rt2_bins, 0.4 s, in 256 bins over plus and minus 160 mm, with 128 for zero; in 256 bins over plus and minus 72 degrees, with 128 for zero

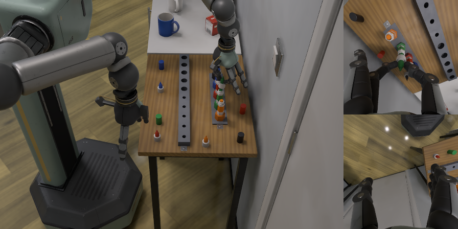R 418 -301 261, 0 0 -100, 0 100 0, 126, tips 0 -75 145, 23 74 147, 0 74 147, -23 74 147. L 626 132 156, 0 1 -100, -91 42 0, 11, tips 0 15 144, 23 -85 143, 0 -13 146, -23 -87 141. Base. Camera 734 -1008 1156, -18 66 -73, 97 25 -1

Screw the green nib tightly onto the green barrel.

0 128 128 128 128 128 128 0 128 128 128 128 128 128 128 128 128 128 128 128 126 126 128 127 129 130 255 128 128 128 128 128 128 128 128 128 128 128 128 128 128 128
